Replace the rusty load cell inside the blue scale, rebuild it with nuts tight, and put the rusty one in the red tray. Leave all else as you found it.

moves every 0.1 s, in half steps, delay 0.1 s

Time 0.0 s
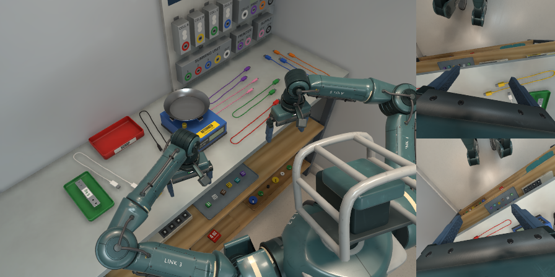C549 R556705428501600499407500462110e629663424 L480719387500600499407500463110e444675322

hold
R500496500 L500496500
R500484500e500484500 L500484500e500484500
R500466500e500466500 L500468500e500466500
R500452500e500454500 L500452500e500454500
R500444500e498452498 L500444500e502452500
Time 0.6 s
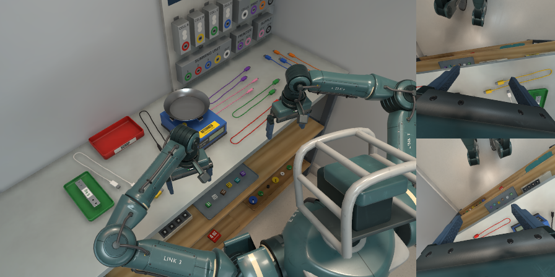C549 R556699428500600499407500462110e629657423 L480712387500600499407500463110e444669322

R500450500e498456498 L500450500e502456500
R500458500e500460500 L500458500e500460500
R500464500e500462502 L500464500e500462500
R500462500e500460500 L500462500e500460500
R500462500e500460500 L500460500e500460500
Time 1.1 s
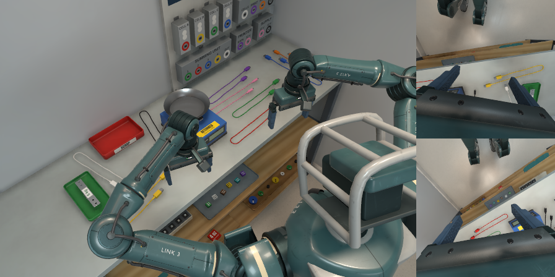C549 R556687428501600499407500462110e629646423 L480701387500600499407500463110e445658322

R500462500e500460500 L500462500e500462500
R500466500e502462502 L500466500e498462500
R500476500e502468502 L500478500e498468500
hold
R500500500
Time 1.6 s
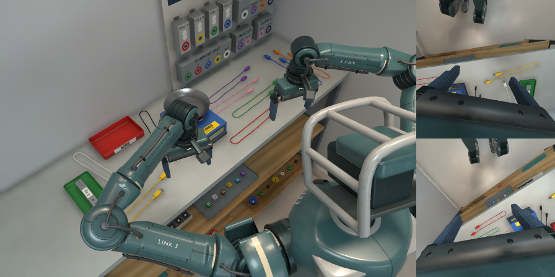C549 R556680428501600499407500462110e629638424 L480693387500600499407500463110e444650322

L500500500
hold
hold
hold
L499500504502502500500
L498502510504504501500
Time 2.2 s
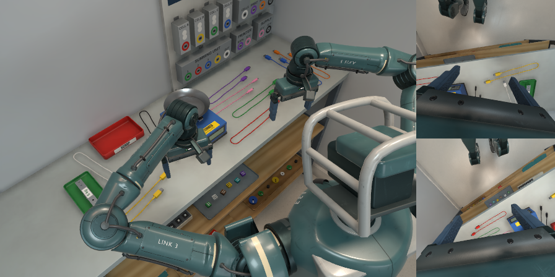C549 R556680428501600499407500462110e629638424 L480694387500600500407500463110e444650322

L499504516508508500500
L499506524512512501500
L497506532514516501500
L495506540518522502500e498502500
L494506548524526503500e498502498
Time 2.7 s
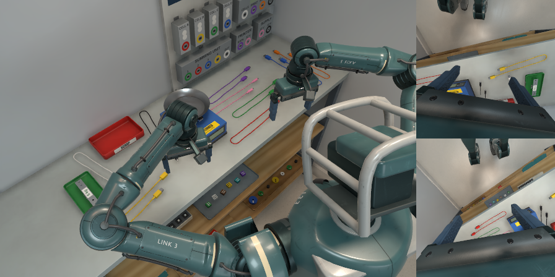C549 R556680428501600499407500462110e629638424 L480695392500600508404502471110e444651322

L494504554528530504500e498504498
L493504558529534508500e498508502
L492502566532538511500e496510501
L491496570535542516500e496510501
L492490574538546521500e496510501
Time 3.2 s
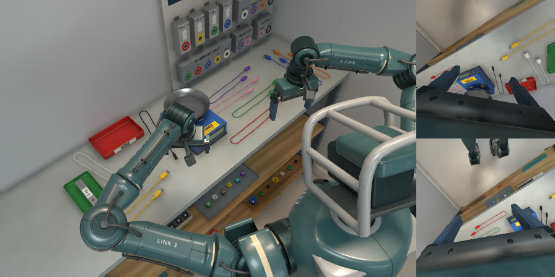C549 R556680428501600499407500462110e629638424 L478696409500594535400499504110e443653323

L494486574542550525500e496510499
L495480577545554530500e495512497
L498474575547556537500e494514499
L501468572550558544500e494516499
L506464565550558550500e494516499
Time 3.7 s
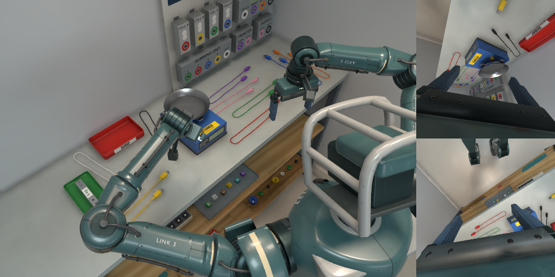C549 R556680428501600499407500462110e629638424 L476691428502573568418462543110e442656323

L512460558553560557500e496516499
L518456551554560563500
L524456542557558568500
L530454529558558572500
L537456516563558579500
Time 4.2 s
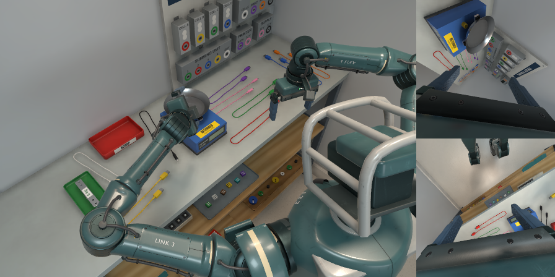C549 R556680428500600499407500462110e629638424 L481680442516537591482410540110e441660323

L542460505566554582500
L553464493569554587500
L560466476574554590500
L568470460580554591500e495522497
L574478444588556593500e496518499
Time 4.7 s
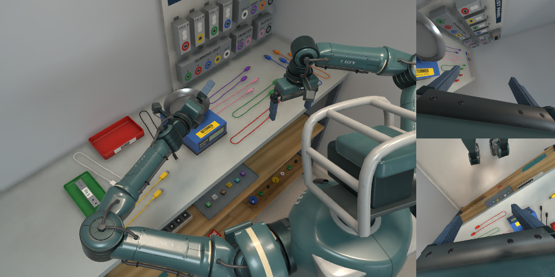C549 R556680428500600499407500462110e629638424 L494670441548504588559424471110e440665322

L576486433589558591500e498512502
L572502424584558586500
L563516418577558580500
L549530419570558575500
L531542425560556572500e502498511
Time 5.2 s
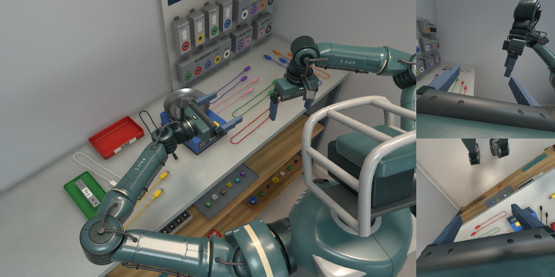C549 R556680428501600499407500462110e629638424 L512670421586503551549522416110e439666323

L513552433550554570500e502498511
L494560441542552571500e502496511
L476562452536548569500e502496511
L457562462530544568500e502494511
L443560469525540565500e502494509
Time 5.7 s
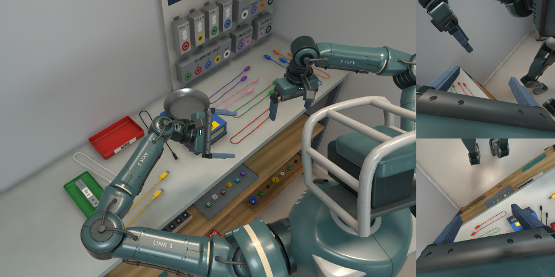C549 R556680428500600499407500462110e629638424 L513683407589542520486565425110e440666325

L433554477519534564500e502494509
L426546484515530561500e502496509
L421536489510526557500e502496509
L418526490507522553500e502496509
L420516493503518550500e503492507
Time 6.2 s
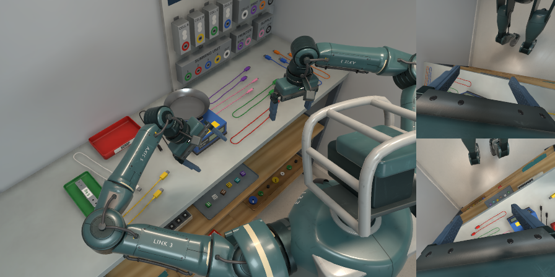C549 R556680428501600499407500462110e629638424 L495696401557582506431551449110e440665327

L422510493502514546500e503494507
L428504494501510541500e503496507
L434498494498508536500e501498504
L442494495497506532500e501500506
L450492495498504528500
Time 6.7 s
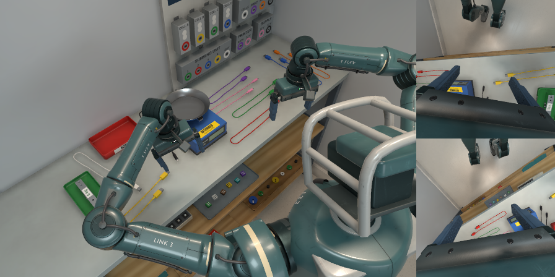C549 R556680428501600499407500462110e629638424 L473698399518598502410517461110e441664329

L460494495497504522500
L468494495498502518500
L476494497499500512500
L484494499498500508500
hold
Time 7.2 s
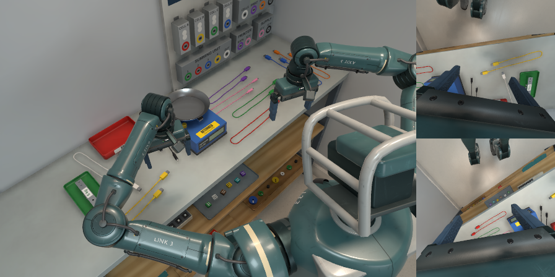C549 R556680428501600499407500462110e629638424 L464696398501600500407501462110e441663329

hold
hold
B504500498
B515499493
L500502502 B530498486
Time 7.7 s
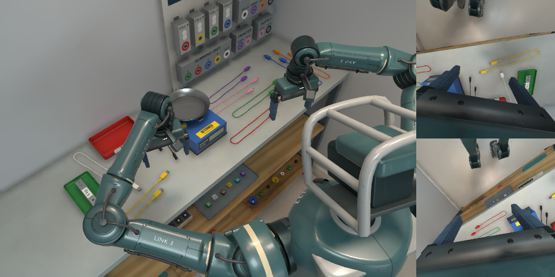C549 R556679429500600500407500463110e629638425 L463696400500600500407500463110e440663332

B544497479
B553496474
B558496471
B556496472
B550496476
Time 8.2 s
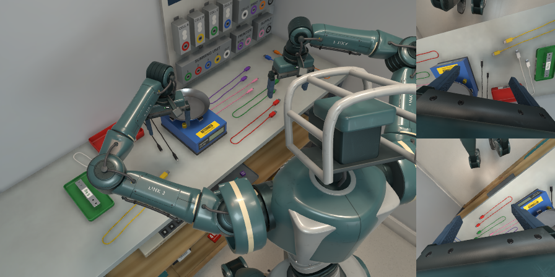C549 R558680454500600499404500471110e630638441 L463696433500600500404500471110e435663362

B540497481
B526498488
B510500495
L499498496502500500500
hold
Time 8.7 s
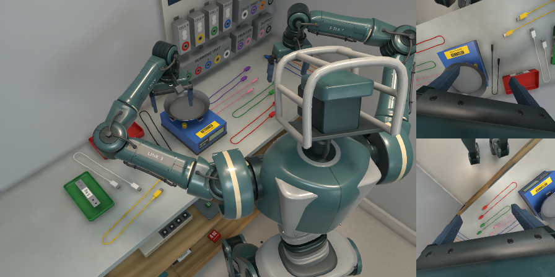C549 R559680470500600499403500476110e632638455 L464697453500600499403500476110e432663388

hold
hold
hold
hold
R520508511500526500500 L500504500499472506460
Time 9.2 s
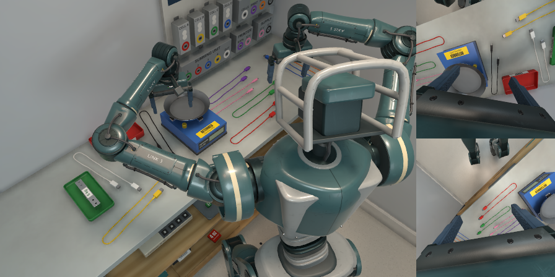C549 R559680469500600499403500476110e631638454 L463696452500600500403500476110e432663387

R542518522500554500500 L500510500496442509460
R563524530500578500500 L500514498491418512460
R574528535502594500500e560506480 L501516494487402513460e513484523
R578532538502600500500e560506476 L501518494485394513460e518470522
R578532538500602500500e556510477 L503516495483394511460e515480524
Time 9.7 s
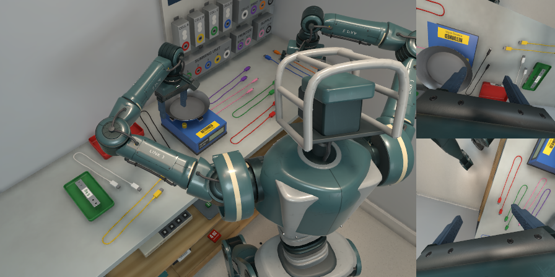C549 R575686477500600500411500545110e645640451 L464700451493599488447486417072e434659391

R579532540500602500500e552512479 L506516493480394508460
R579532540500602500500e548514478 L510518494479392504460
R578532538500600500500e544516479 L511518496480394500466
R580532538500604498500e541516480 L513518497479392493500
R580530538500604498500e537516481 L513516499482392490500
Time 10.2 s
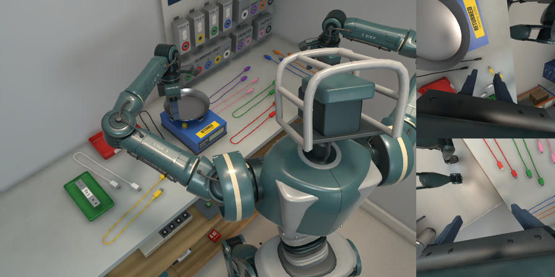C549 R594694486500600499475501597110e655643446 L466704450509595470529469409032e436659395

R578532538500602500500e532516483 L512516503484392488500
R576530537500600500500e530522486 L513516505485392484500
R572528534498594500500e530532492 L512514509488392481500
R560524527498574500500e523530497 L512514511492392480500
R541516519500552498500 L510514512496394479500
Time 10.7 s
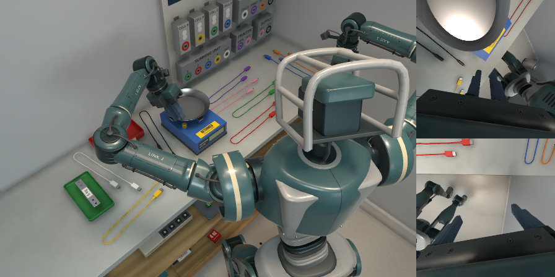C549 R615703496500600497563502577110e665650442 L470709451549587490585450485020e430665383

R519508508500526498500 L505516513501394478500
R506502501500508498500 L500514516505394479500
R500500500 L499512516508398481500
L497512516512400484500
L495510515513410487500
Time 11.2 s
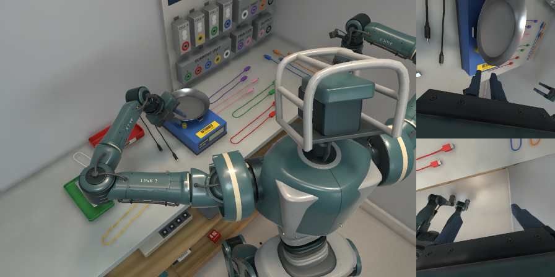C549 R617703498501600498572501569110e666651442 L470712455550577539560436549020e427674362

L493508513513422488500
L492508508512428492500
L491508504511438494500
L491504504511450496500
L495502503507470497500
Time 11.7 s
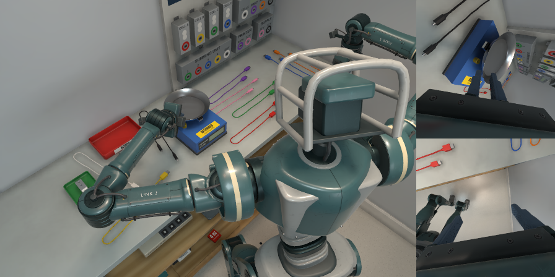C549 R617703498501600498572501569110e666651442 L468715457518568571515427566020e428680350

L499502504502488498500
hold
hold
hold
L503516507500498502500
L507530516
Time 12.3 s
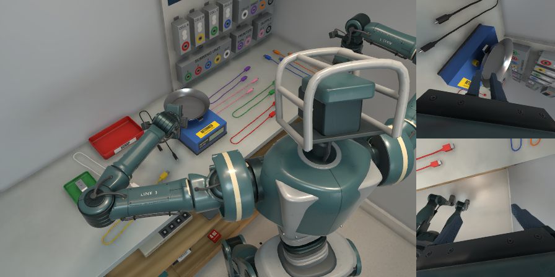C549 R617703498501600498572501569110e666651442 L468715458512566574509425566020e427680350

L507534522
L505530524
L503524523
L504518521e500488527
L503510513
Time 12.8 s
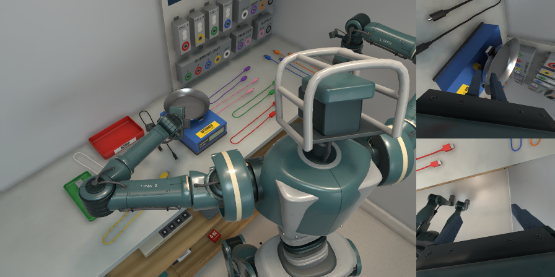C549 R617703498501600498572501569110e666651442 L469722463510567574508425566020e427678357

hold
hold
hold
hold
L500500500500500502480
hold
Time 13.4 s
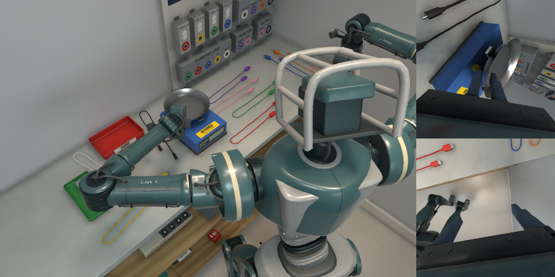C549 R617703498501600498572501569110e666650442 L470724465510567574509425566017e426677360

hold
hold
L500498498
L498480498
L495458497500506500500
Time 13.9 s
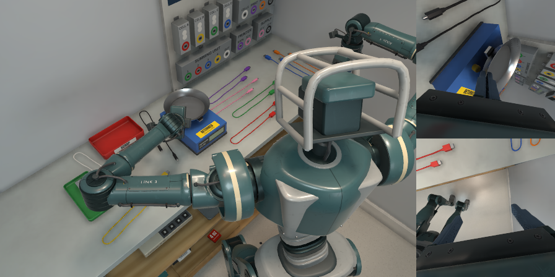C549 R617703498501600498572501569110e666650442 L470723464510567574509426566002e426677360

L472448486500518500500
L447452470500530498500
L427470457502536498500
L422490452504536499500
L423506450502536500500e515532450
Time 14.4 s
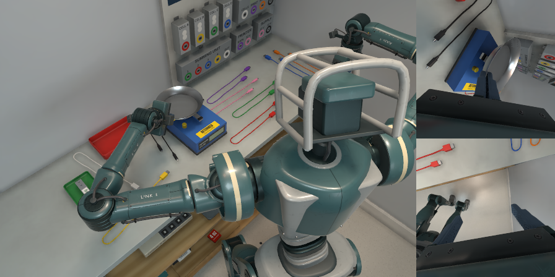C549 R617703498501600498572501569110e666650442 L456713456529567568525426562002e429682344

L423516450502538500500
L423520450502538500500
L423528448502538500500
L425532449502538500500
L429536452500536500500
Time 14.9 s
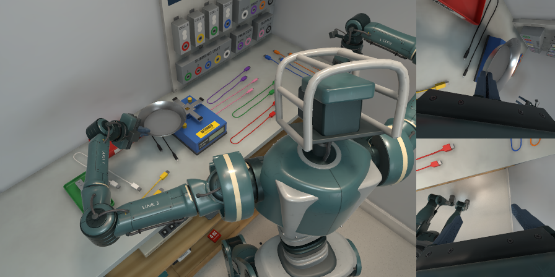C549 R617703498501600498572501569110e666651442 L436719442551566554545425549002e430685341

L428544454500538500500
L432548456500538500500
L440556458500536500500
L449562462500534500500
L467556474500528500500
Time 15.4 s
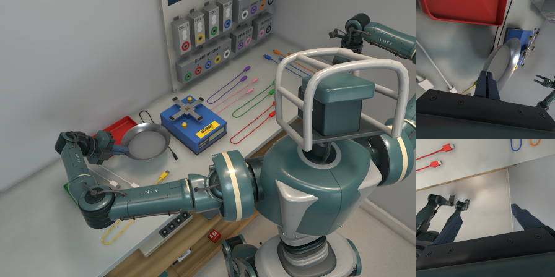C549 R617703498501600498572501569110e666651442 L420731432566566536557425534002e427681350

L484542488500520500500
L497524495
hold
L502500498500500500500
hold
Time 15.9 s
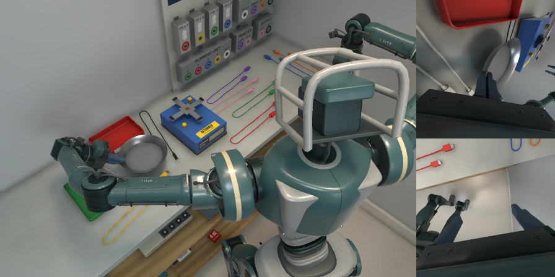C549 R617703498501600498572501569110e666651442 L416739429569566528561425527002e426680360

hold
hold
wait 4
L502524500502502498500
L504548501
L504552501
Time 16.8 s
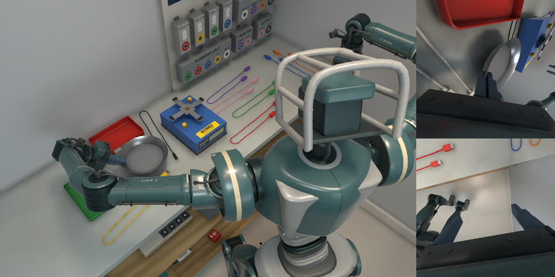C549 R617703498501600498572501569110e666651442 L417742429569566528561425526002e426680361

L502538502500500500500
L502520500
hold
L500506498
hold
L500506498500500502515
